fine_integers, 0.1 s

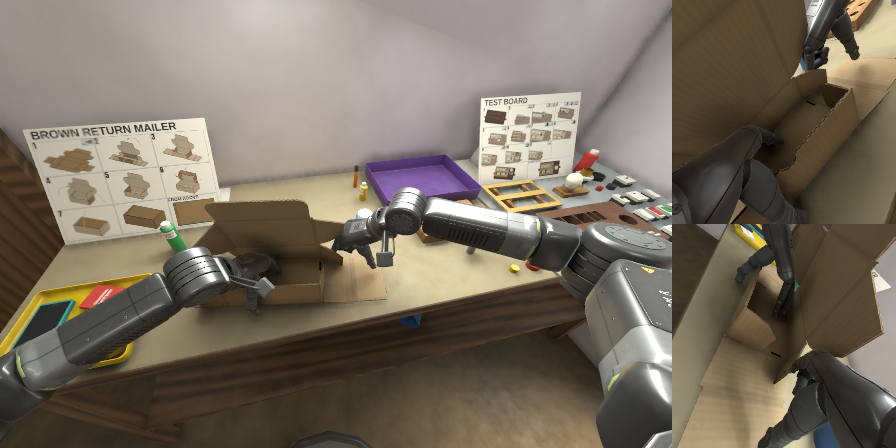R 500 -160 31, 10 -8 -99, 52 85 -1, 68, tips 15 -12 123, 14 99 126, 6 43 75, -10 40 66, -21 39 60. L 465 53 18, -1 -7 -100, -88 47 -2, 96, tips 15 8 122, 21 -104 125, 1 -113 125, -13 -107 122, -28 -105 102. Base. Camera 111 -22 540, 70 -18 -69, -23 -97 2
49962,-16043,3065,8181,29083,-744,6761,1502,-1157,12322,1419,9907,12570,628,4302,7469,-1005,3993,6584,-2097,3854,5954,46493,5319,1832,15963,-26456,872,9600,1540,825,12233,2116,-10426,12473,94,-11289,12488,-1278,-10678,12157,-2818,-10473,10199,0,0,0

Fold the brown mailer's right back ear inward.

50716,-17891,3791,8888,29247,-833,7011,1494,-993,12410,2019,10762,12353,623,4312,7471,-1017,4003,6582,-2057,3846,5940,46808,5138,1783,15821,-26399,769,9600,1532,735,12257,2142,-10604,12383,494,-11589,12488,-1265,-10707,12146,-2811,-10432,10238,41,54,-2
